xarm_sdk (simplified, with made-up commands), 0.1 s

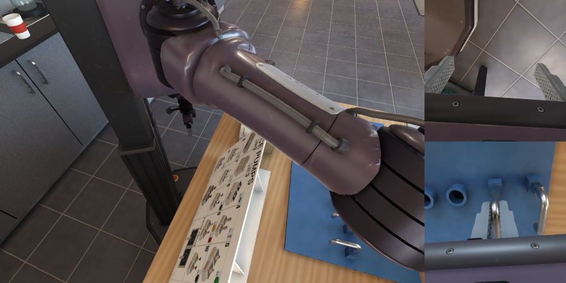R 453 -396 870, 0 0 -100, -45 -89 0, 11. L 60 330 544, 0 0 -100, 0 100 0, 110. Base. Camera 58 -538 1478, 9 62 -78, 98 -19 -3
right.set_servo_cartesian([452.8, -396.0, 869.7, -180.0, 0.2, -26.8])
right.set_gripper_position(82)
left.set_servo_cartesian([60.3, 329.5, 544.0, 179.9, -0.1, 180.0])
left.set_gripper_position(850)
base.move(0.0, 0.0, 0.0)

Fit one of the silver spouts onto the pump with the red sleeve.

right.set_servo_cartesian([451.2, -391.3, 902.7, -179.9, 0.0, -26.7])
right.set_gripper_position(63)
left.set_servo_cartesian([60.2, 329.6, 543.9, 180.0, -0.1, 180.0])
base.move(0.0, 0.1, 0.0)
